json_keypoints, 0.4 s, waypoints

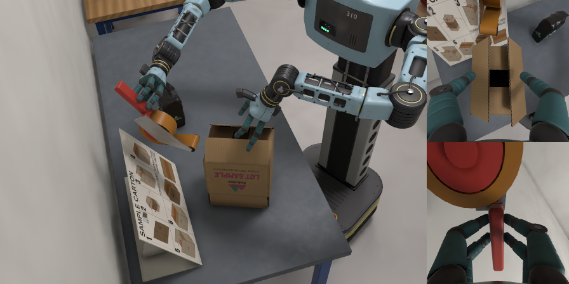R 720 -277 1193, 89 46 -2, -34 70 63, 15, tips 18 -17 130, 19 14 130, -19 15 130, -19 -17 130. L 537 -30 1121, 29 -41 -87, -81 -58 0, 72, tips 19 44 131, 19 -44 131, -19 -83 121, -19 83 120. Base. Camera 1220 618 2192, -41 -49 -77, -70 71 -7
{"right": {"points": [613.1, -332.0, 1194.9, 725.9, -289.5, 1181.5, 713.9, -265.1, 1203.6], "thumb": [18.4, -17.3, 130.0], "index": [18.6, 13.9, 130.3], "middle": [-18.6, 14.6, 130.2], "ring": [-18.6, -16.7, 130.1]}, "left": {"points": [502.5, 19.3, 1224.9, 499.8, -56.4, 1121.0, 574.6, -2.8, 1120.8], "thumb": [18.5, 43.9, 131.4], "index": [18.6, -44.3, 131.3], "middle": [-18.6, -82.6, 120.7], "ring": [-18.6, 83.5, 120.2]}, "base": [0.0, 0.0, 0.000]}

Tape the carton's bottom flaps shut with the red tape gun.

{"right": {"points": [612.5, -336.1, 1185.3, 721.3, -284.9, 1177.3, 713.5, -270.6, 1190.1], "thumb": [18.5, 7.4, 117.9], "index": [18.6, -22.3, 105.7], "middle": [-18.6, -21.1, 106.9], "ring": [-18.6, 18.7, 108.5]}, "left": {"points": [501.5, 19.1, 1224.9, 501.1, -54.9, 1120.8, 572.4, -3.5, 1121.0], "thumb": [18.5, 41.9, 131.4], "index": [18.6, -42.3, 131.3], "middle": [-18.6, -66.2, 131.1], "ring": [-18.6, 66.2, 131.6]}, "base": [-0.3, -0.7, 0.000]}
